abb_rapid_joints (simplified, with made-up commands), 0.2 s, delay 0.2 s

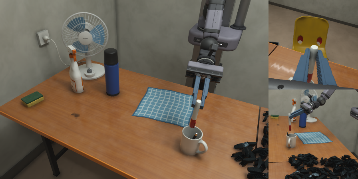R joints -11 45 99 3 -28 -5, 736 125 248, 89 15 -44, 18 -98 4, 16. Torso joints 842. Camera 1369 213 707, -73 -40 -56, -48 88 1
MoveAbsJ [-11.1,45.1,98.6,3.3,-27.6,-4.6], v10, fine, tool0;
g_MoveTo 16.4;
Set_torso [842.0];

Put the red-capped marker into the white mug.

MoveAbsJ [-10.4,51.4,97.9,1.7,-33.1,-3.4], v200, fine, tool0;
g_MoveTo 0.0;
